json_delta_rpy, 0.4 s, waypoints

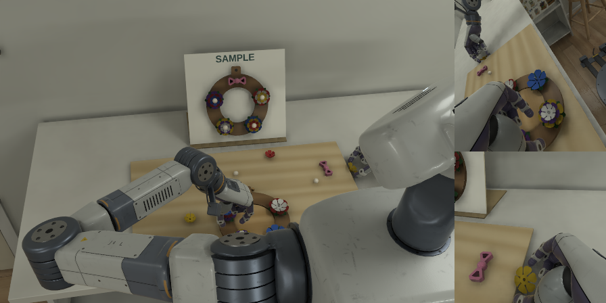R 590 -230 18, 0 64 -77, 100 -7 -7, 30, tips 15 16 125, 15 77 126, 7 43 74, -10 40 66, -21 39 60. L 405 168 80, -1 9 -100, -11 99 9, 21, tips 15 -22 125, 15 -72 125, 7 -43 74, -10 -40 66, -22 -39 60. Base. Camera -257 317 1006, 69 -13 -71, -16 -99 3

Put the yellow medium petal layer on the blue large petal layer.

{"right": {"position": {"x": 0.1, "y": 0.4, "z": 0.0}, "thumb": {"thumb_x": 0.1, "thumb_y": -0.2, "thumb_z": 0.0}, "index": {"index_x": 0.0, "index_y": 0.1, "index_z": 0.0}, "middle": {"middle_x": 0.0, "middle_y": 0.0, "middle_z": 0.1}, "ring": {"ring_x": -0.1, "ring_y": 0.1, "ring_z": 0.0}, "little": {"little_x": 0.4, "little_y": -0.1, "little_z": 0.0}}, "left": {"position": {"x": 71.4, "y": 97.6, "z": 2.1}, "rotation": {"roll": -4.9, "pitch": -0.6, "yaw": 14.8}, "thumb": {"thumb_x": 0.1, "thumb_y": 0.1, "thumb_z": 0.0}, "index": {"index_x": -0.1, "index_y": 0.9, "index_z": -0.1}, "middle": {"middle_x": 0.0, "middle_y": -0.2, "middle_z": -0.4}, "ring": {"ring_x": 0.0, "ring_y": -0.1, "ring_z": -0.4}, "little": {"little_x": 0.3, "little_y": -0.5, "little_z": -0.3}}, "base": {"forward": 0.0, "left": -0.2, "turn_left": 0.0}}
